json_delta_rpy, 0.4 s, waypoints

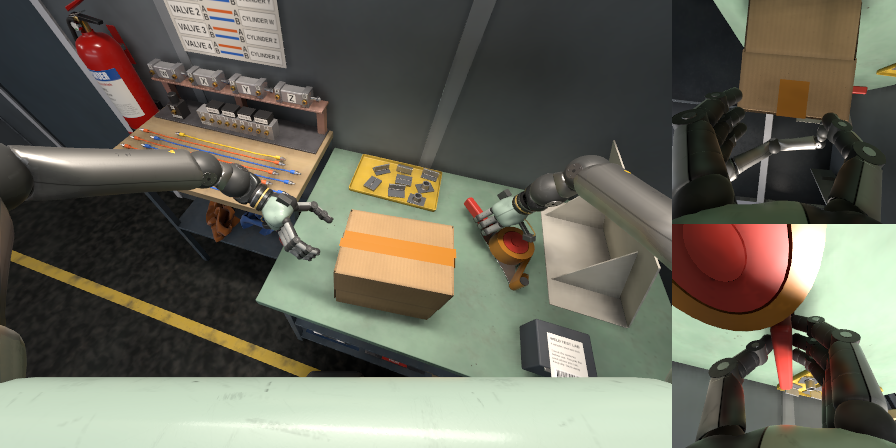R 608 -478 58, 26 10 -96, -39 92 -1, 16, tips 0 -19 145, 23 15 146, 0 15 146, -23 14 146. L 480 41 194, -33 -81 -48, 94 -35 -5, 92, tips 0 55 145, 23 -54 147, 0 -54 147, -23 -54 147. Base. Head 0 55. Camera 129 -2 749, 57 0 -82, 0 -100 0

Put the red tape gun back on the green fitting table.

{"right": {"position": {"x": 0.5, "y": 0.5, "z": -20.9}, "rotation": {"roll": -3.0, "pitch": 5.8, "yaw": -0.6}, "grip": 0.01, "thumb": {"thumb_x": 0.0, "thumb_y": 32.8, "thumb_z": -18.8}, "index": {"index_x": 0.0, "index_y": -20.4, "index_z": -9.1}, "middle": {"middle_x": 0.0, "middle_y": -17.2, "middle_z": -7.2}, "ring": {"ring_x": 0.0, "ring_y": -14.9, "ring_z": -5.8}}, "left": {"position": {"x": -0.3, "y": 0.3, "z": 0.3}, "thumb": {"thumb_x": 0.0, "thumb_y": 0.4, "thumb_z": -0.1}, "index": {"index_x": 0.0, "index_y": 0.0, "index_z": 0.1}, "middle": {"middle_x": 0.0, "middle_y": -0.5, "middle_z": 0.4}, "ring": {"ring_x": 0.0, "ring_y": -0.4, "ring_z": 0.0}}, "base": {"forward": 0.1, "left": 0.1, "turn_left": 0.0}}
